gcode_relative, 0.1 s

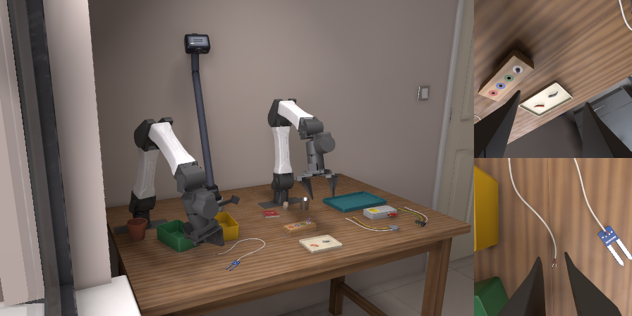R 380 -121 45, -3 29 -96, 99 16 1, 28. L 347 299 125, 36 -8 -93, 74 63 23, 75. Camera 1452 -561 608, -88 41 -24, 42 91 0

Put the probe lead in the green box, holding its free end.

T1 G91 G1 X-0.1 Y0.4 Z-0.4 A0.2 B0.2 C-0.9 S28.3
